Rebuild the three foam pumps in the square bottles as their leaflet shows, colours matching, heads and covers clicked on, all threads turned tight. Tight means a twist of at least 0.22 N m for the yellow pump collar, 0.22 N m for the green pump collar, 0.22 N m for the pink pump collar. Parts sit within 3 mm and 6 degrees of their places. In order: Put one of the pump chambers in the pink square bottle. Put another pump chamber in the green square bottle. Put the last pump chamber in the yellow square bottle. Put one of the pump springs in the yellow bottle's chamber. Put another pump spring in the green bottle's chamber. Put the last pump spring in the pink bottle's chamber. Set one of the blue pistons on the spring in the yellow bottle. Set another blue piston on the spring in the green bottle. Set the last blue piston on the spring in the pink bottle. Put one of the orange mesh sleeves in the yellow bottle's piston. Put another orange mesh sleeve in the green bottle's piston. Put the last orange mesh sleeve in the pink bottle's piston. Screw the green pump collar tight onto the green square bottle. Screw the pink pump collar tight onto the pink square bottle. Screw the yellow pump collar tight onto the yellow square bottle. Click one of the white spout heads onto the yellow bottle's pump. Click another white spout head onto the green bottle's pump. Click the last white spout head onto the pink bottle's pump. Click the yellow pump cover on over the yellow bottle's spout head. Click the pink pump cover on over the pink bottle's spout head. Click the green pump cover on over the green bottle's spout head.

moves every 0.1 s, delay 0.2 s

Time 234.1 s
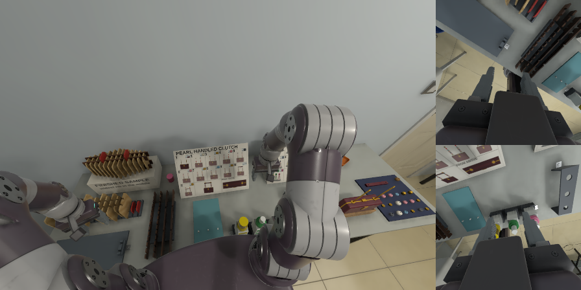C547 R547656346500600499600500507054e542545301 L389656297500600500585500552054e424546266

B513503500
hold
hold
hold
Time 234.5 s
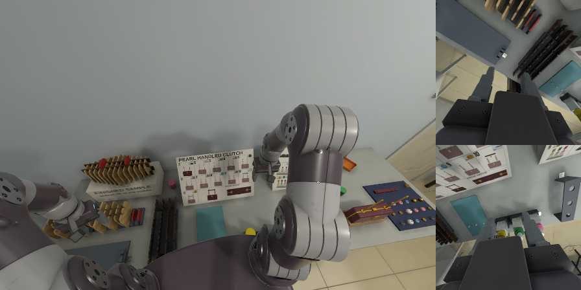C547 R547656346500600500600500507054e542545301 L389655297500600500585500552054e424546266

hold
hold
hold
hold
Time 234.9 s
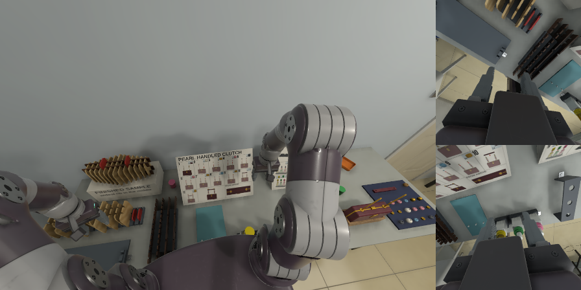C546 R547656347500600500600500507054e541545303 L389655298500600500585500552054e423546267

hold
L505489507500501500500
L509481519500503500500
L516483533500505500500
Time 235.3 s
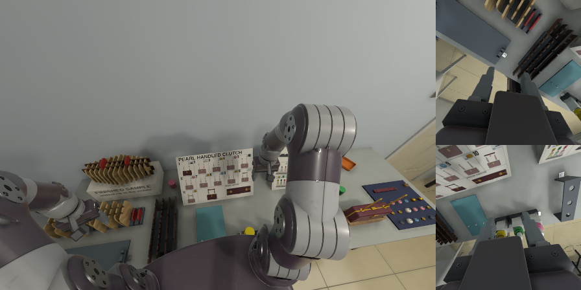C546 R547656347500600500600500507054e541545303 L389655298500600500585500552054e423546267

L521492543500506500500
L523499548500507500500
L524504549501508499500
L524507549501508499500
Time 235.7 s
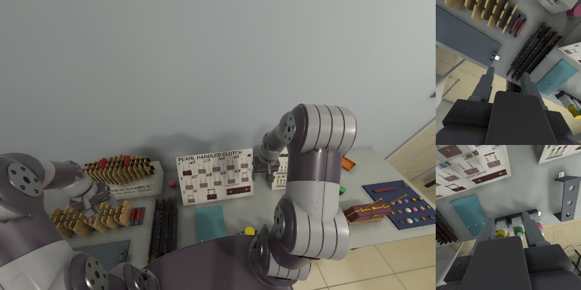C546 R547656347500600500600500507054e541545302 L397650316499600499589501545054e427546274

L523509548501507500500
L523512548501507500500
L523513547501507499500
L523515547501507499500
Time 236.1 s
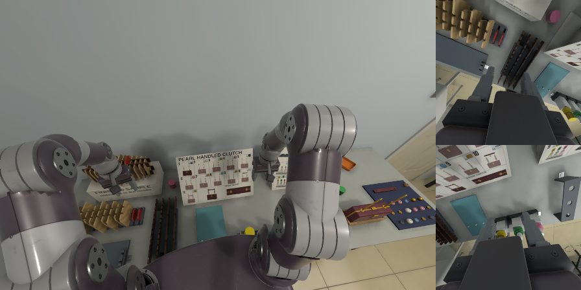C546 R547656347500600500600500507054e541545302 L407654336499600499594501535054e428552288

L523517547501507500500
L522519546502507500500
L522521545502507499500
L522524544501507499500
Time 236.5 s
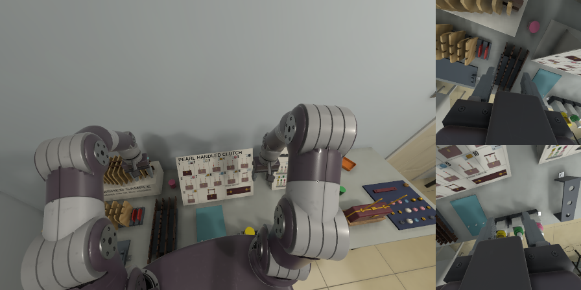C546 R547656346500600500600500507054e541545302 L415660354499600499596501526054e430559299

L520528542501506500500
L517534536502505500500
L514539529502505500500
L508540515
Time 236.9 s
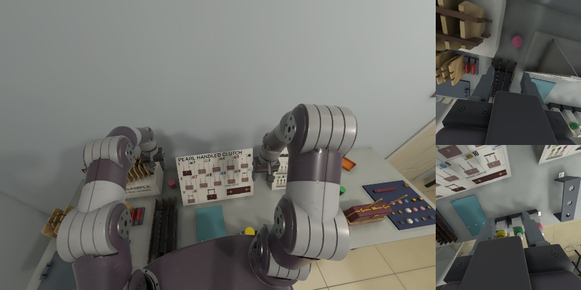C546 R547656346500600500600500507054e541545302 L424671372500600499598500517054e433574313

L503541505
L500541499
L499540498
L499541499
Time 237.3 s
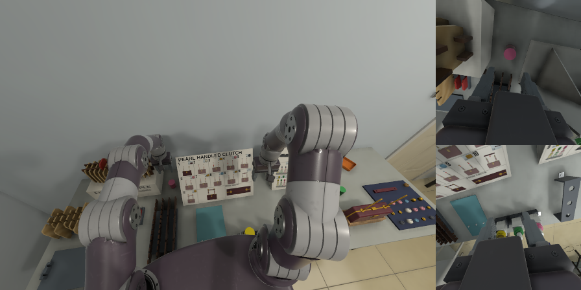C547 R547656346500600500600500507054e541545302 L427688378500600499599500514054e435590320

L500540499
L500535499
L500529498
L500516499
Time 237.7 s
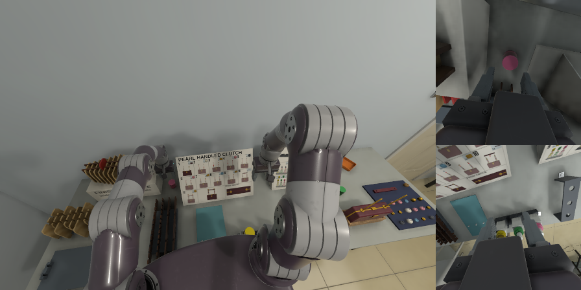C546 R547656346500600500600500507054e541545302 L427705378500600500599500514054e434603323

hold
hold
hold
L501506500
